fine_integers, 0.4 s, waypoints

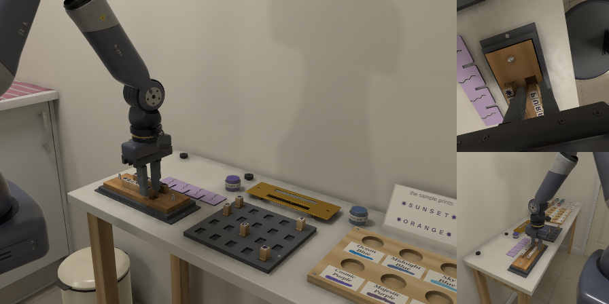R 428 -18 49, 0 0 -100, -99 -14 0, 26. Camera -95 -801 493, 66 66 -36, 71 -70 1
42778,-1802,4853,-23667,20644,-56,2553

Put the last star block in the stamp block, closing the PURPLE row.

43107,-6284,8262,-23648,20635,-85,2553
